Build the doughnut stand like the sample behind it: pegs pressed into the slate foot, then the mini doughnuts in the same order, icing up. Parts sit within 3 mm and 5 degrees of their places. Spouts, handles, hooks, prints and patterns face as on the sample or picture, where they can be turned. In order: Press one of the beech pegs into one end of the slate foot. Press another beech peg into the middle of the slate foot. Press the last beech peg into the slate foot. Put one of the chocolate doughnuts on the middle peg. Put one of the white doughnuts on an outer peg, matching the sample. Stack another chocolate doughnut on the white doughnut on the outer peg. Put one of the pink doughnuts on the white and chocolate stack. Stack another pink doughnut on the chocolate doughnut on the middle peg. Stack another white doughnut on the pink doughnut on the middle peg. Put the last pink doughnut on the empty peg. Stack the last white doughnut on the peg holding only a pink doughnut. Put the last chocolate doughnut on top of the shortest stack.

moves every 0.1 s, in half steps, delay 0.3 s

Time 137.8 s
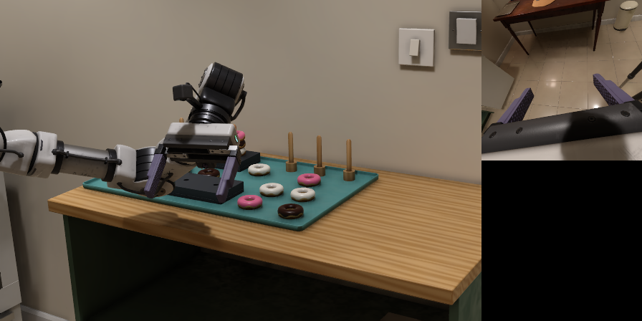C517 R475602542474557422405501532110e450624646

hold
R504502502502498501500
R518506512504490502500
R544514528509478505500
R572522551515462510500
R599532577521444516500e482470558
R624542611524428518500e473462574
R640548649526414519500e462458586
R645550689526404519500e449456593
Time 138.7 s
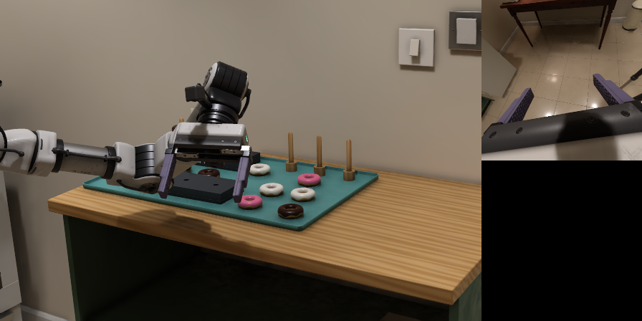C517 R489607551489563423401493508110e448621653

R641550730524392518500e437450598
R627548768523386517500e427448597
R603542800520382513500e417446594
R571534821518382510500e409444587
R533524828517384502500e405450578
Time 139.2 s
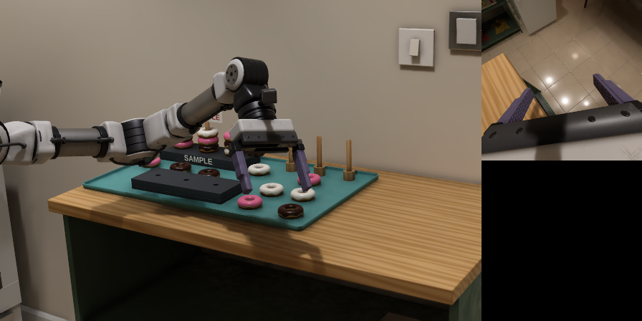C517 R523619601534579449431484429110e435610676

R497512822517392498500e404452566
R470504801516402495500e408452555
R449494768515414494500e417456544
R440492722513428493500e428466531
R442488673511444492500e445472522
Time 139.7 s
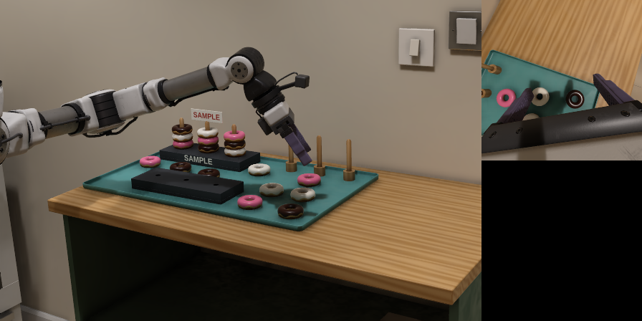C517 R530625673554584500511493401110e412598694

R454492618510462494500e463482514
R473496565506480497500e480490507
hold
R498498504
R499502497500500500500
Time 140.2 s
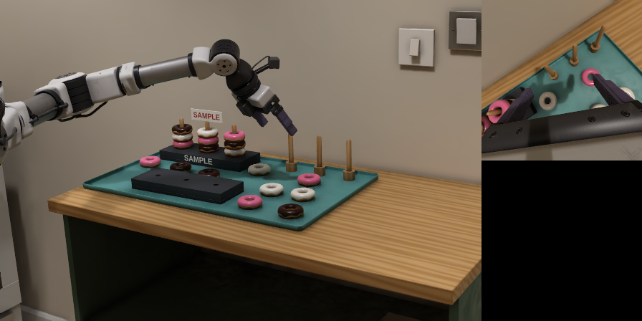C517 R517623719549580535558500418110e399592700

R500500500
R501500498500500500460
R505506503500500500460
R513518509500500500460
R522534519
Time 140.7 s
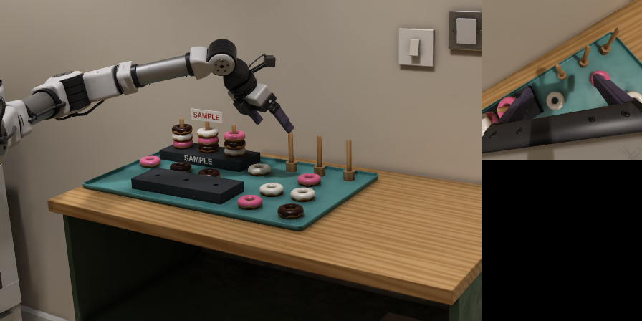C517 R516623720549579536559500419110e399592700

R528546524500498500500
R532552529502498501460
R535552528502498501460
R532550524500500500465
R525544521
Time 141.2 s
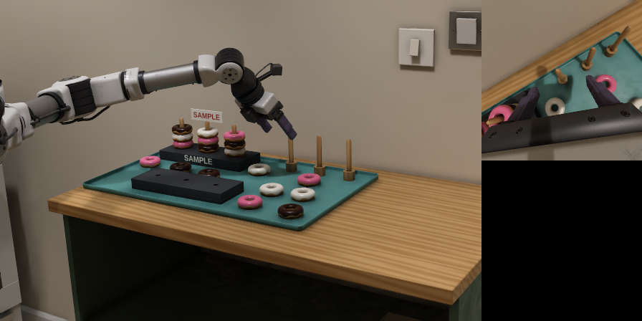C517 R522631725548580536560500420071e404595698

R520532518
R515524510
R510516508
hold
hold
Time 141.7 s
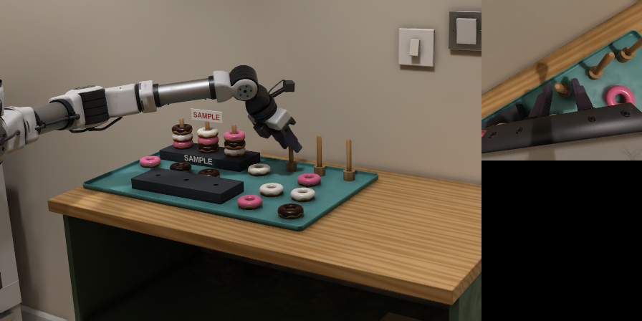C517 R528641730548580536560500420036e411600695

R500498500501500498464
hold
R500500500500500500500
hold
hold
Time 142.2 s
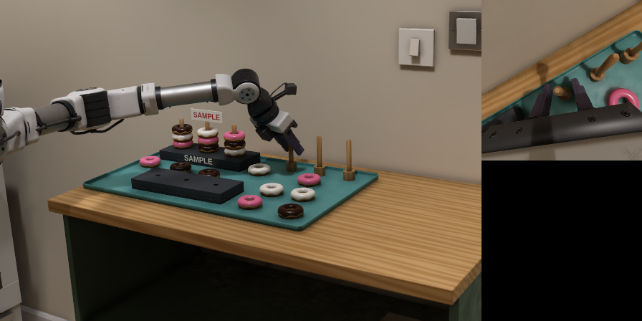C517 R528642731549579537560500420036e411600695

hold
hold
hold
hold
hold
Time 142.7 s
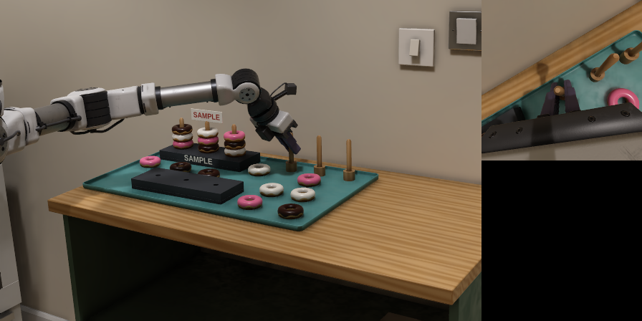C517 R528642730549579536560500420011e411600695

R500484500
R498468499
R496444498
R492434498
R478436495500496500500
R455454491500494500500
R428476486500492500500
R407492483500490500500
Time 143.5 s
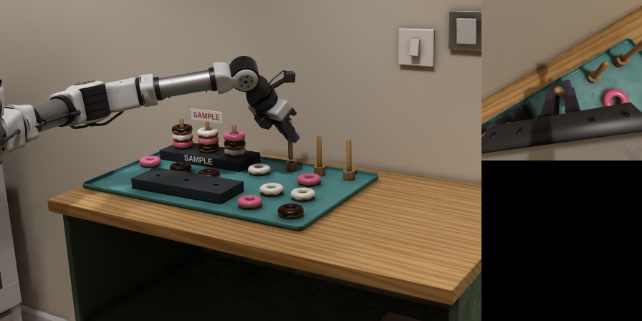C517 R526630730548579537561500420011e410594696

R392504480499488502500
R388508480499488502500
R386508479499488502500
R386508479499488502500
R386508479499488502500
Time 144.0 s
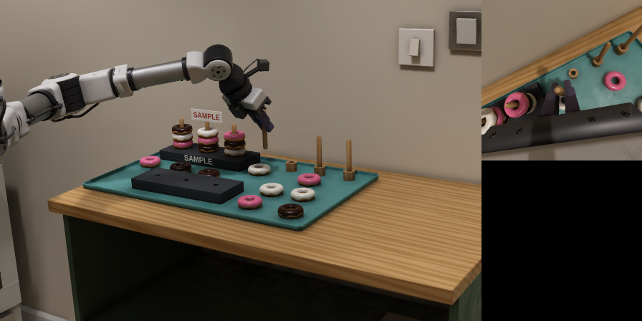C517 R504627725545579541567500426011e388593703

R386508479499488502500
R386508479500488500500
R386508479500488500500
R387508477499488502500
R389508478499488502500
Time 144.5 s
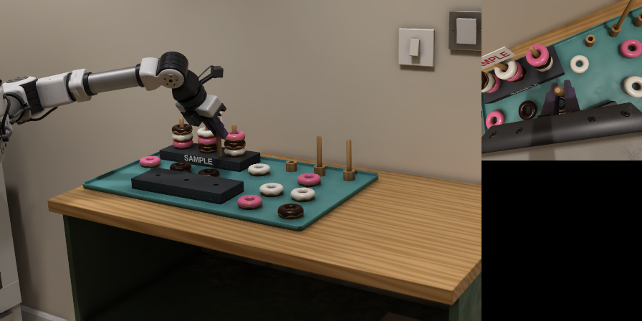C517 R478628720541579545574501432011e364595704

R401506480499488502500
R419506485499490502500
R446512491497490501500
R468516496500492500500
R488512498500494500500
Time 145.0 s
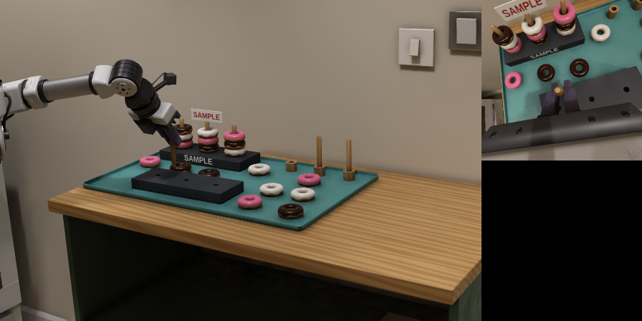C517 R452629715536579549580501440011e342597699

R496506498
hold
hold
hold
R502510501
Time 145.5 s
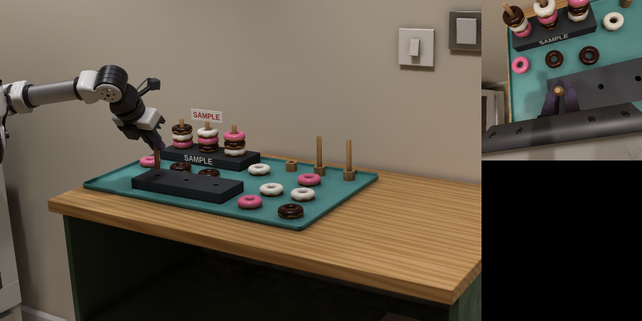C517 R446632714534579551583501444011e338598698

R502520501498500499500
R502522501
R500520500
R500520500
R500522500
R500524500
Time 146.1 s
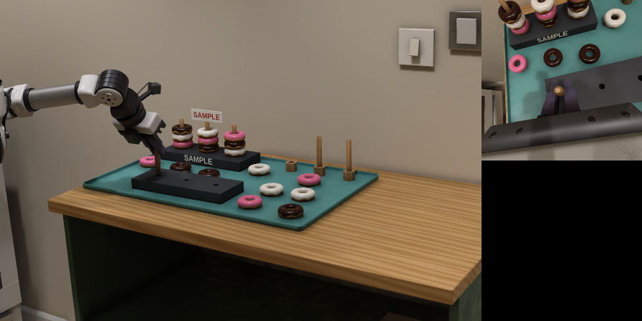C517 R446635714534580550583500444011e338601698

R500524500
R500524500
R500528500
hold
R502522501
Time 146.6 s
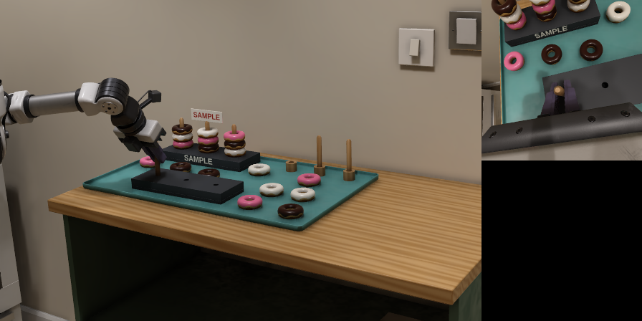C517 R446640714534579550583500444010e338603697

hold
hold
R502516501
R500512500
R502506501
R502502501496500503525
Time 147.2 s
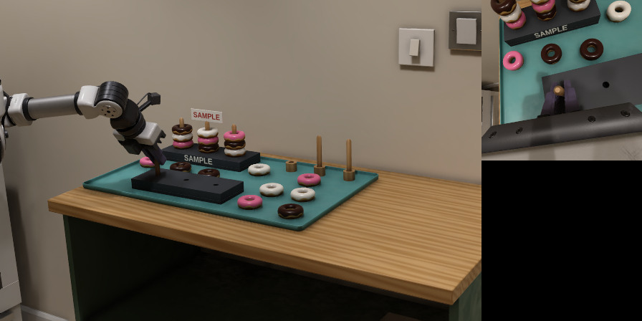C517 R446640714535579551583500444011e338603697

R502500501
hold
hold
hold
hold
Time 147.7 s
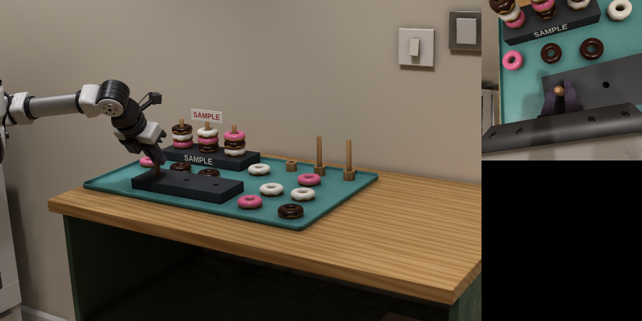C517 R446640714533580550583500444020e338603697

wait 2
R500486500
R500468500
R500442500
R501426498
R510418499500502500500
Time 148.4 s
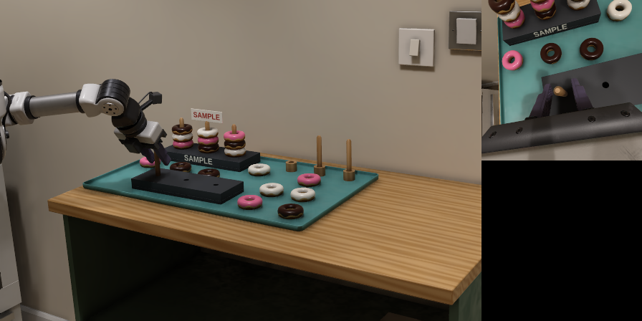C517 R446637714534580550583500444036e338601698

R523424499500504500500
R547446501501506498500
R571470500501510498500
R593496501500514500500
R606510501502514501500
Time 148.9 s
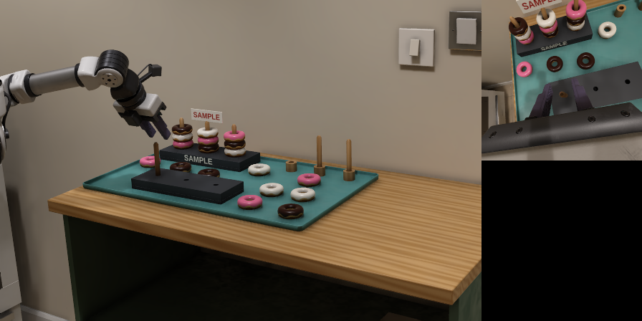C517 R449620714535580549582500443036e344592700

R614518501503516499500
R615518499501516498500
R616518500501516498500
R616518500501516498500
R616520500501516498500
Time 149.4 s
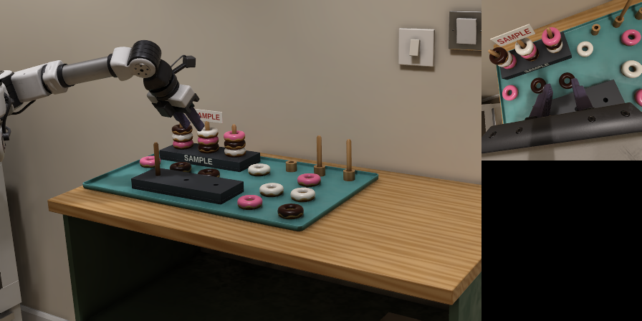C517 R477621714541580545574500432036e366591704

R614520501501516498500
R614520501501516498500
R614518501501516498500
R614518501501516498500
R612518500501516498500
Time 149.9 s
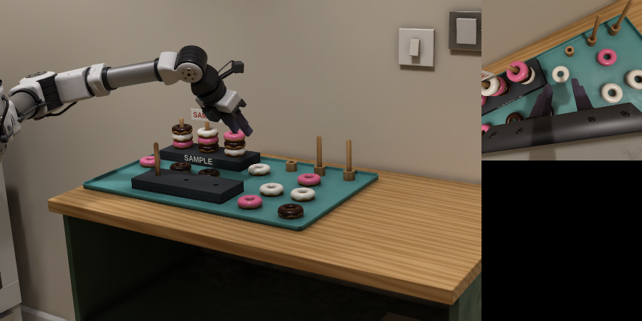C517 R503625714546579540565500424036e390592702

R602518501501514498500
R587516500501512498500
R564512501501508498500
R543508501503506499500
R521504503
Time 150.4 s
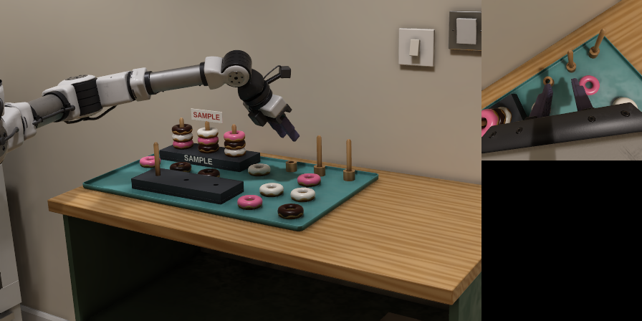C517 R530629714551579533555500416036e412594695

R506502501500502500500
R499500502
hold
hold
R507508504
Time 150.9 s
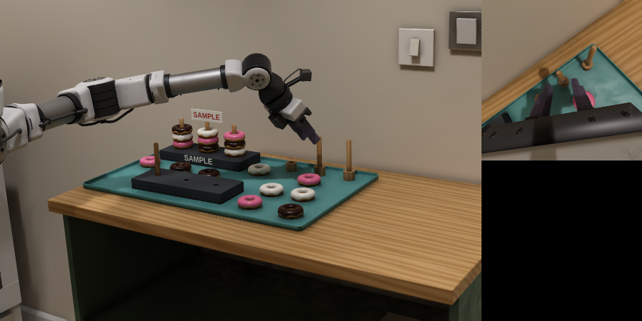C517 R537631715553579532551500414036e417594692

R514518508
R521532512
R526538514
R525538516
R525532513
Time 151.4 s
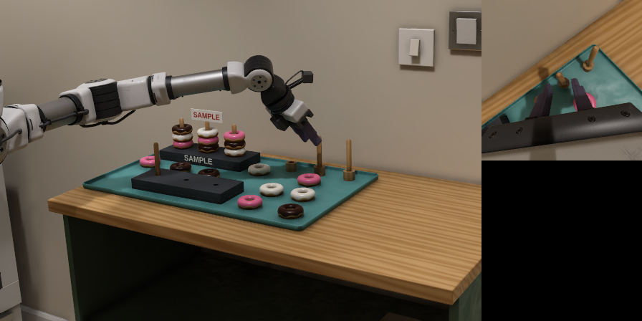C517 R540634716553579532551500414036e419596690

R517526511503498499500
R512520507
R507510504
R504504502
hold
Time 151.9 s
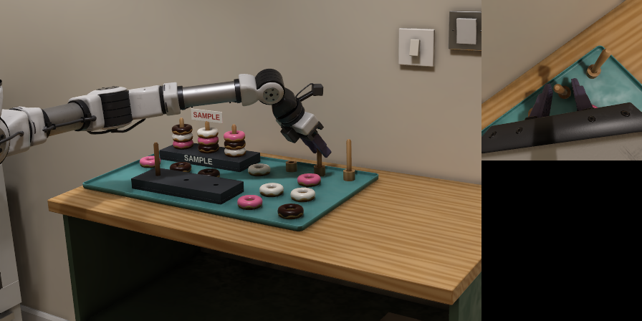C517 R545642719553578533552501415036e425599687

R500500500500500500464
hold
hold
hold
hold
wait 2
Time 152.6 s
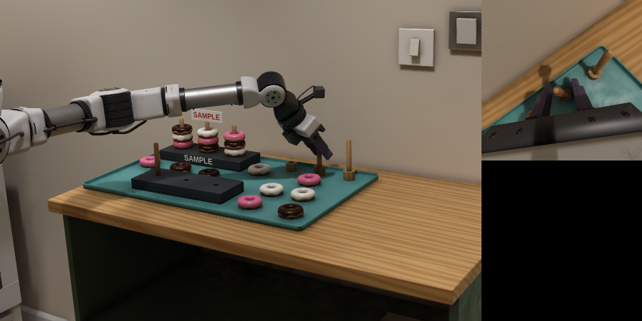C517 R545642719553578533552501415033e426599686

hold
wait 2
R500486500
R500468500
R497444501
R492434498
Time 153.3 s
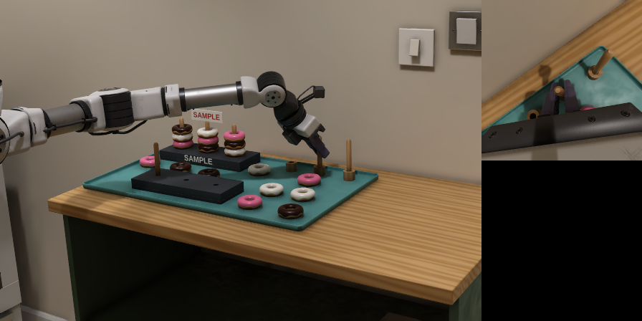C517 R545640719553578533552501415011e425599686

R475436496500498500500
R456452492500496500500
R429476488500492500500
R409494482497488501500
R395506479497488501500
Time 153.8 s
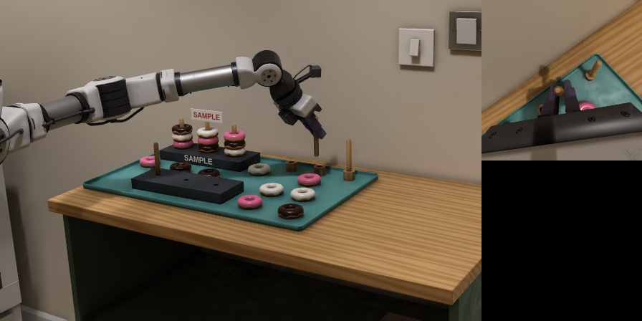C517 R541627718552578534553501415011e421592689

R389508478499488502500
R386510479499486502500
R387508477499486502500
R389508478499486502500
R389508478499486502500
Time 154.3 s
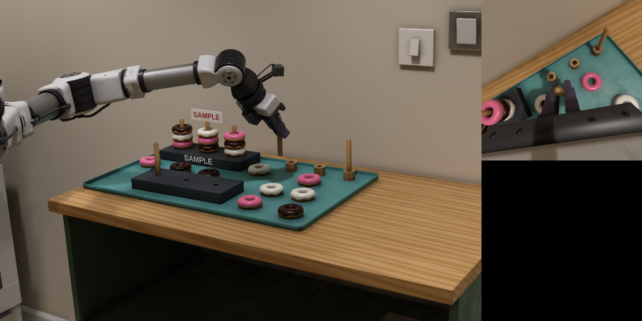C517 R516627713549578539562501421011e398592700

R387508477500486500500
R387508477498488499500
R389510478499488502500
R392508480499486502500
R406508480499488502500
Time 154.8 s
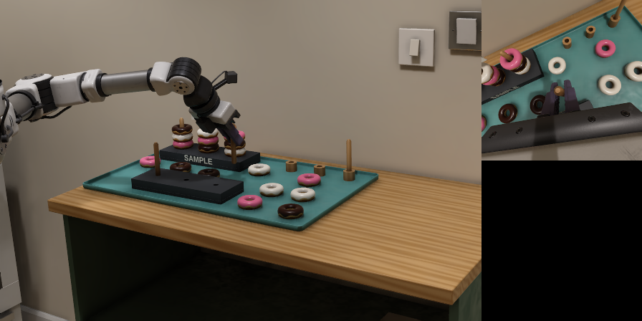C517 R488629707544578544570500429011e375593704

R422508485497490501500
R448512490499490502500
R472516496500490500500
R489512499
hold
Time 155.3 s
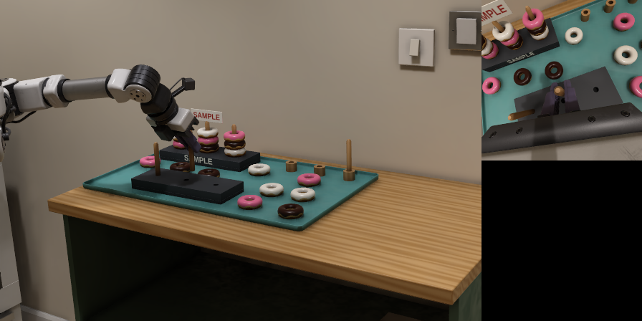C517 R466631703540579547577500436011e358595703

hold
hold
R500510500
R499518497
R499520497
R500518500
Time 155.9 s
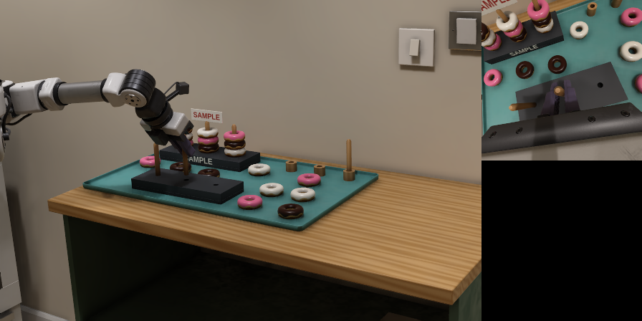C517 R465632703538579548578500438011e357596703

R500518500
R500522500
R500524500
R500528500
R500526500
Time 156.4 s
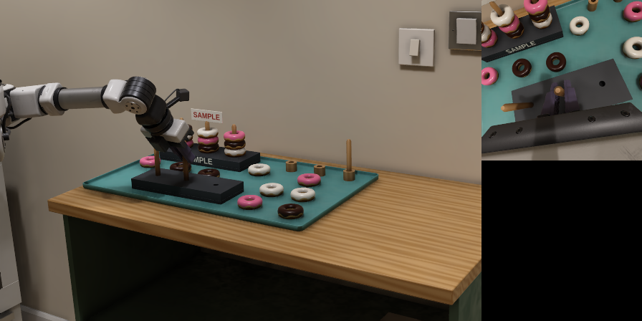C517 R465637702538578549578500438011e357598703

R502530501
R502526501
hold
hold
R500518500
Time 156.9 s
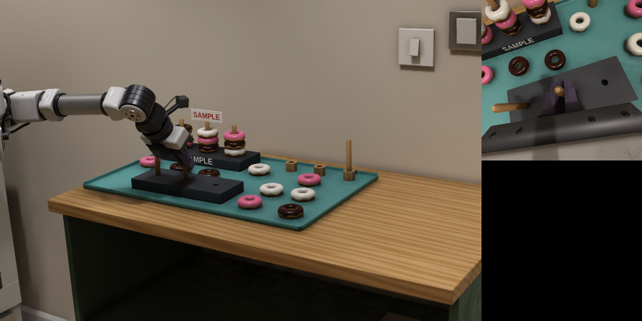C517 R464640702539578549578500438011e357600703

R500512500
R500508500
R500502500498500504525
hold
hold
hold
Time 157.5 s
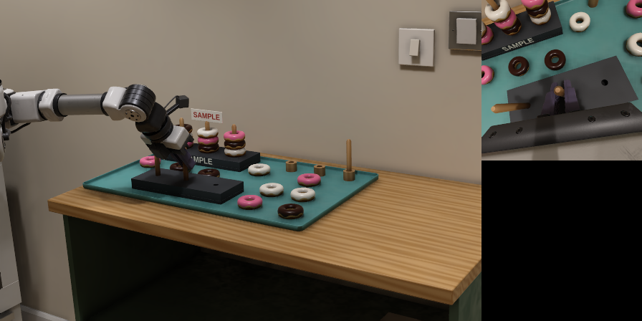C517 R464640702539578549578500438011e357600703

hold
hold
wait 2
R502484501
R502468501
R500444500
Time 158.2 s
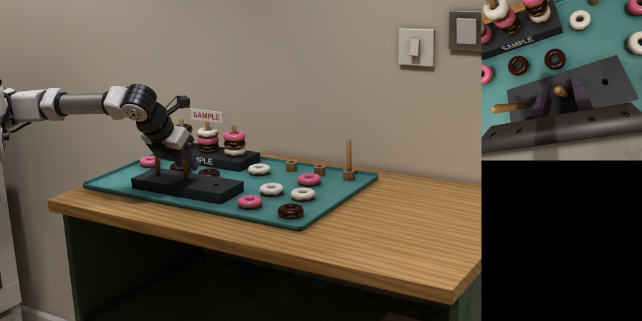C517 R464640702538579549578500438036e357600703

R501428498
R509418500500502500500
R522424501
R545444502500506500500
R568468501500510500500
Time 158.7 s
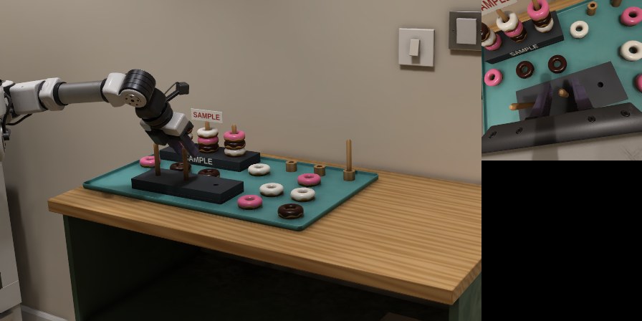C517 R465628702538579548578500438036e359592703

R591494500500514500500
R606510503500514500500
R613518502500516500500
R614520501500516500500
R614520501501518498500
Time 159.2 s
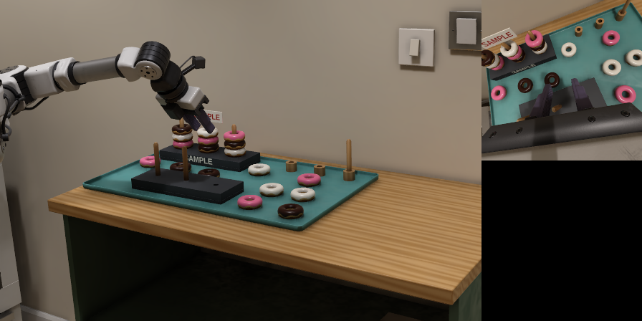C517 R480619703541579545573501432036e374588704

R614520501499518497500
R613520502499516497500
R614518501501516498500
R614518501501516498500
R614520501501518498500
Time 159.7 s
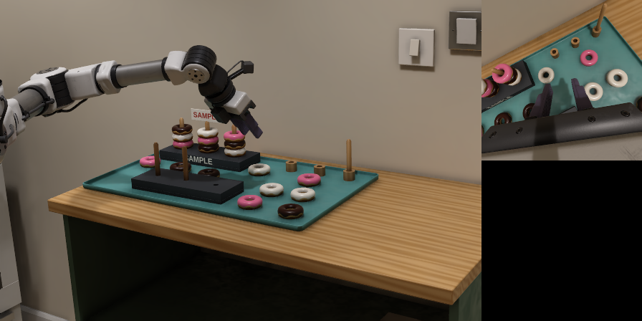C517 R511624703548579538562500421036e396590701

R613520502501516498500
R611518501501516498500
R600516500501514498500
R586514501501512498500
R563512502500510500500
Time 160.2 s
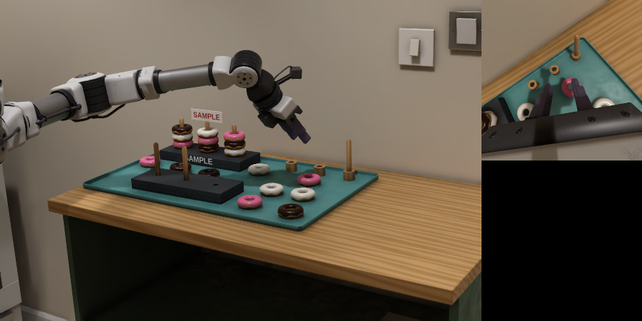C517 R539628704553579531550500414036e419593691

R542508502
R520506502501504498500
R509502500501502498500
hold
hold
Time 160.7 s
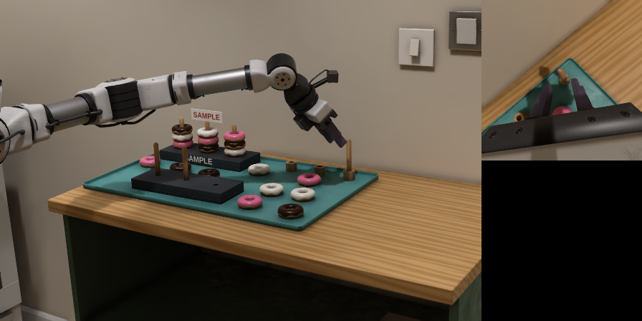C517 R554631704555579527544500410036e432593681

hold
R504508505
R511518508
R520532509502498501500
R526538512
